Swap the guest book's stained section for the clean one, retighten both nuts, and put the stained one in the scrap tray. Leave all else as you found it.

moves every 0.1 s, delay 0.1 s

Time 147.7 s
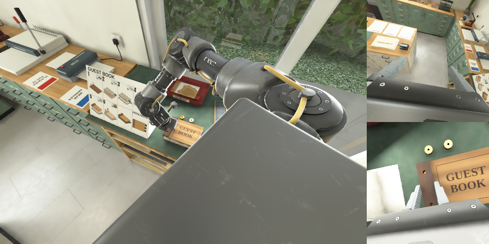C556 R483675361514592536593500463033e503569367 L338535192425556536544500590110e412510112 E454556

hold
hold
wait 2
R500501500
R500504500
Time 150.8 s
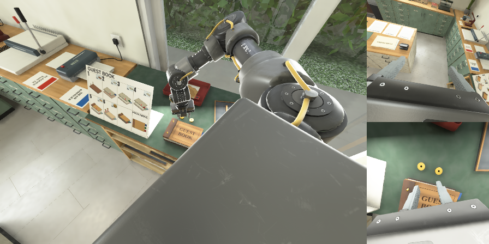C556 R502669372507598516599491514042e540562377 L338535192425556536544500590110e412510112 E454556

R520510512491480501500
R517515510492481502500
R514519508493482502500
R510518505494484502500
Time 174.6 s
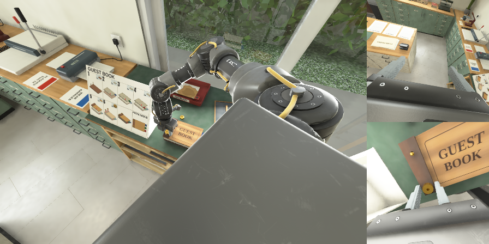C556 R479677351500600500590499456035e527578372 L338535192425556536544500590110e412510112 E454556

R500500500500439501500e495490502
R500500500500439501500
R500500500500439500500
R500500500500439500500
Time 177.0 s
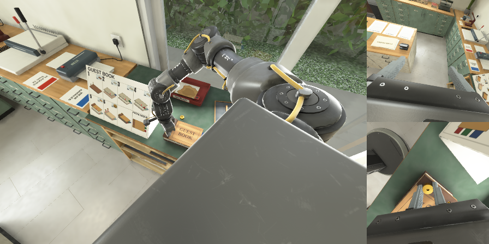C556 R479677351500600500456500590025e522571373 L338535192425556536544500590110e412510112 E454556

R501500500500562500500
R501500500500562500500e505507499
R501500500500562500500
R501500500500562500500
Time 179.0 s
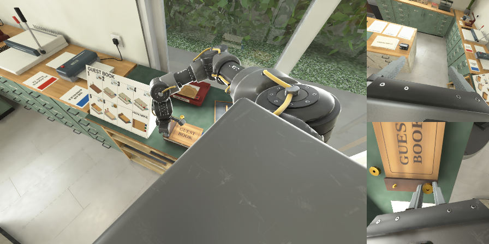C556 R479677351500600500489500401025e530584371 L338535192425556536544500590110e412510112 E454556

hold
R500500500500496500514
R500500500500487500511
R500500500500468500500
R500500500500451500500
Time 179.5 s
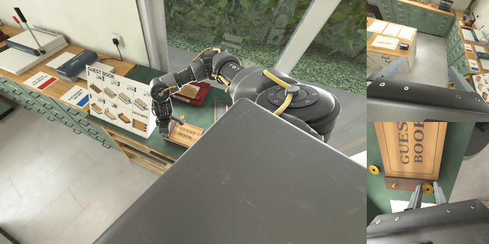C556 R479677351500600500495500400036e530583371 L338535192425556536544500590110e412510112 E454556

R500499500500441500500
R500499500500442500500e495489503
R500495500500460500500
R500491500
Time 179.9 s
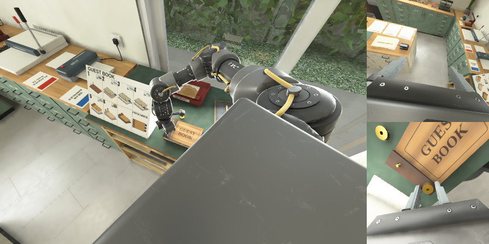C556 R479677351500600500560500420036e529581372 L338535192425556536544500590110e412510112 E454556

R502485502500495500500
R504481506500496500500
R507481512499492500500
R511486518499487500507
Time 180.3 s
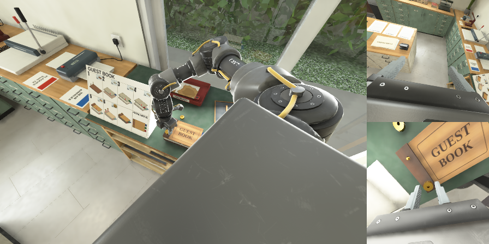C556 R479672352500600500573500432036e530577373 L338535192425556536544500590110e412510112 E454556

R514493524500483500500
R516499528500481500500
R517501530500479500500
R518501531500479500500
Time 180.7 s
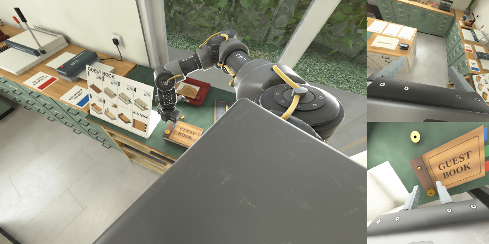C556 R484668360500600500586500448043e536573375 L338535192425556536544500590110e412510112 E454556

R518501530500478500500
R518502529500479500500
R517504528501479500500
R515508527501479500500
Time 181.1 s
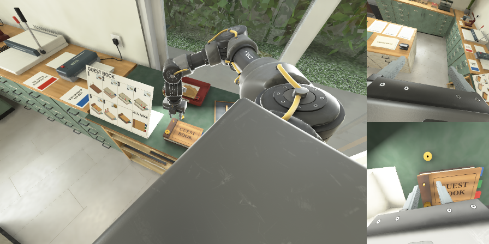C556 R491669371500600499597500475043e543570375 L338535192425556536544500590110e412510112 E454556

R514513524500479500500
R512517520500479500500
R509519515500482500500e499503499
R506518511500485500500
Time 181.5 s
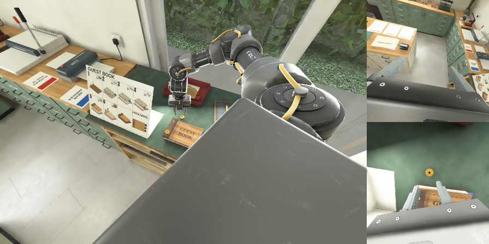C556 R496673381500600499600500502043e546571375 L338535192425556536544500590110e412510112 E454556

R504514507500490501500
R503509504501494500500
R501504502501497500500
hold
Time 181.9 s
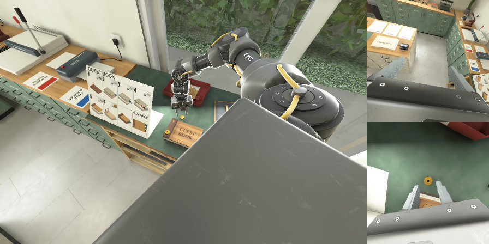C556 R498679384500600500598500517043e546572375 L338535192425556536544500590110e412510112 E454556

hold
hold
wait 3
R501503500
R501508501
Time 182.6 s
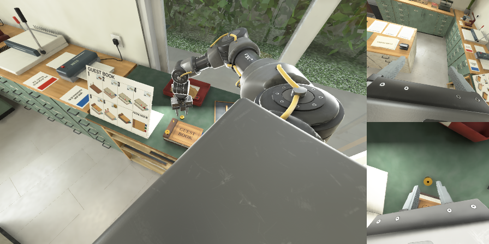C556 R498680384500600500598500519043e545573375 L338535192425556536544500590110e412510112 E454556

R500514501
R499518500
R499519500
R500517500
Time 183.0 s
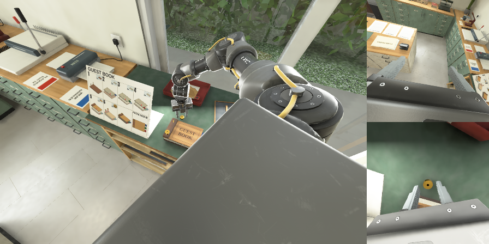C556 R498685384501600500598500519043e544575374 L338535192425556536544500590110e412510112 E454556

R500511500
R501506500
R500503500
R500501500
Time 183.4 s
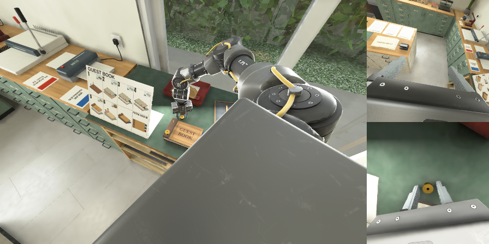C556 R498689384501600500598499519043e542578373 L338535192425556536544500590110e412510112 E454556

hold
R500500500500500501460
R500500500500500501460
R500500500500500500460
R500500500500500500472
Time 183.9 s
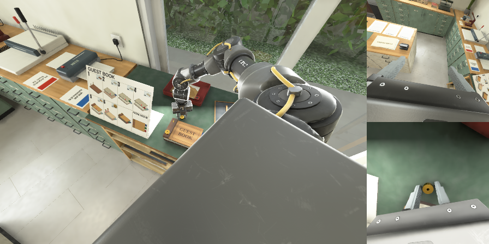C556 R498690384500600500598500519028e543579373 L338535192425556536544500590110e412510112 E454556

hold
hold
hold
hold
R500494500500498500500
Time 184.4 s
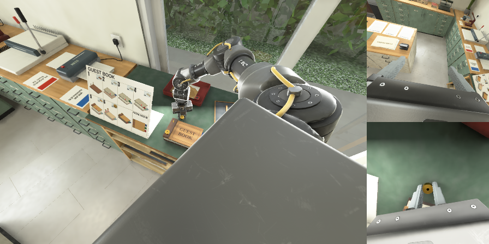C556 R498690384500600500598500519024e542579373 L338535192425556536544500590110e412510112 E454556

R500488500500495500500
R500477500500491500500
R501468499500487500500
R499460499500483500500
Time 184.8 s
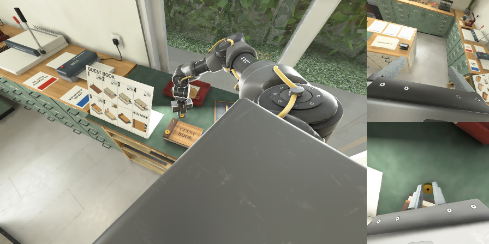C556 R498684384500600500596500526024e544576374 L338535192425556536544500590110e412510112 E454556

R497459496499480499500
R494465492499479499500
R490474487500478500500e495480504
R486485482500478500500e491489502
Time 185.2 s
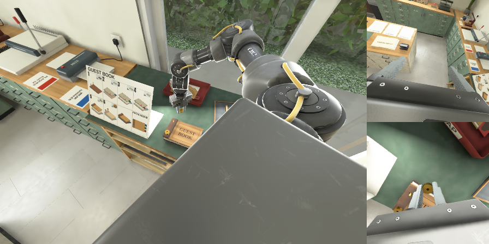C556 R496669382500600500586500550024e546567376 L338535192425556536544500590110e412510112 E454556

R483492479500478500500e486495501
R482496478499480500500e484500500
R483499478500481500500e482500500
R486498482500484500500e484500500
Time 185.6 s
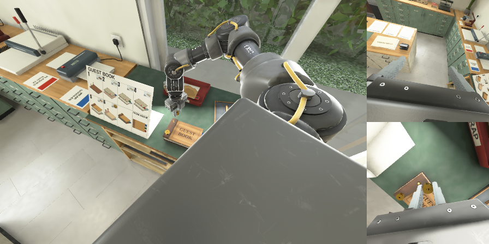C556 R490667375500600500569500572024e542564376 L338535192425556536544500590110e412510112 E454556

R489499485500487500500e487499500
R493499491500492500500
R496499495500496500500
hold
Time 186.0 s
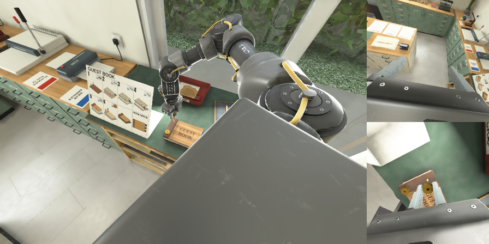C556 R486666369500600500557500582024e537563377 L338535192425556536544500590110e412510112 E454556

hold
hold
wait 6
R500503500
R500507500
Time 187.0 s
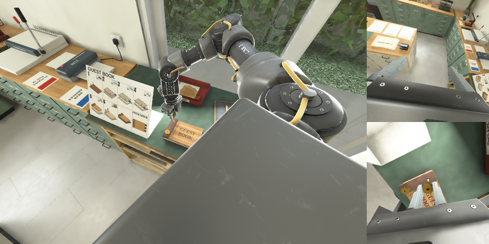C556 R486666369500600500557500582024e537563376 L338535192425556536544500590110e412510112 E454556

R500513500
R500517500
R501518500
R501515500
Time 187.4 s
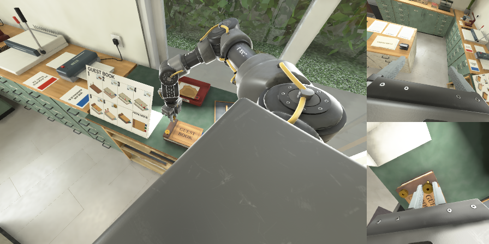C556 R486671369500600500557500582024e536566376 L338535192425556536544500590110e412510112 E454556

R501512500
R500509500
R500507500
R500505500
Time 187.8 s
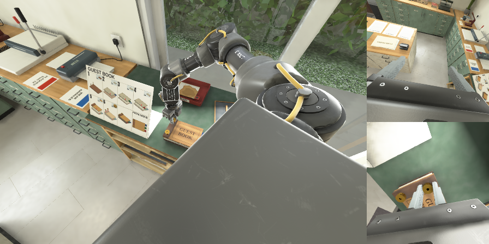C556 R486675369500600500557500582024e535569375 L338535192425556536544500590110e412510112 E454556

R500503501
hold
hold
hold
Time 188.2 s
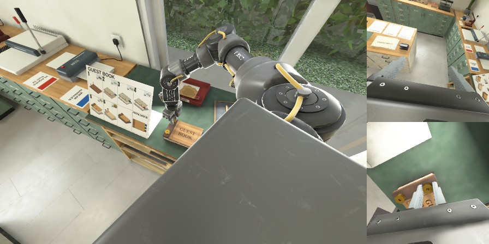C556 R486676370500600500557500582024e535570375 L338535192425556536544500590110e412510113 E454556

hold
R500501500500522500500
R500501500500544500500
R500501500500558500500
R500501500500560500500e505507499
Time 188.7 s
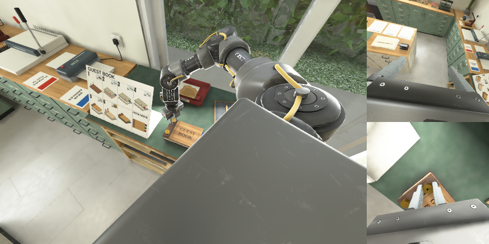C556 R486676369500600500581500558024e535571375 L338535192425556536544500590110e412510112 E454556

R500501500500561500500
R500501500500561500500
R500501500500561500500
R500501501500561500500
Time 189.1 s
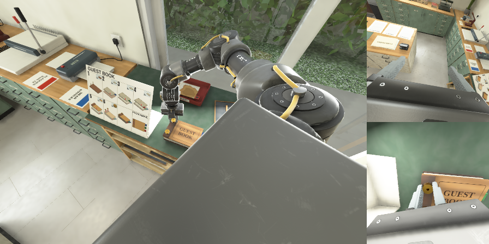C556 R486676369500600500598500483024e537574375 L338535192425556536544500590110e412510112 E454556

R500501501500561500500
R500501501500561500500e504506498
R500501500500561500500
R500501500500561500500
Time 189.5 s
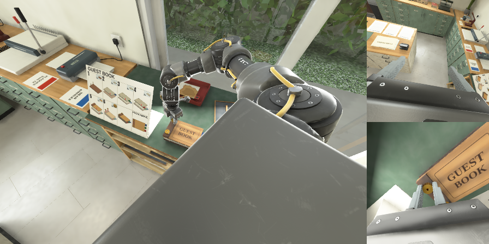C556 R486676370500600500557500418024e539578374 L338535192425556536544500590110e412510113 E454556

R500501500500561500500
R500501500500560500500
R500501500500560500500
R500501500500560500500e502506498
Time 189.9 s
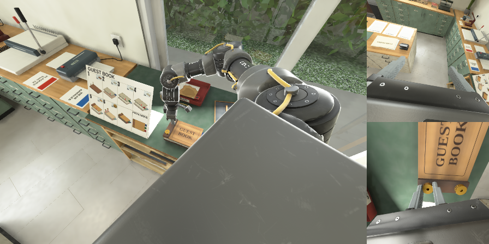C556 R486676369500600500480500402024e541581372 L338535192425556536544500590110e412510112 E454556

R500501500500560500500
R500501500500557500500
R500501500500538500500
R500501500500517500500
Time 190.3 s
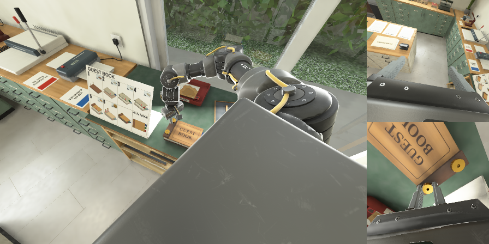C556 R486676369500600500418500443024e542584372 L338535192425556536544500590110e412510112 E454556

hold
hold
R500501500500494500514
R500501500500485500511
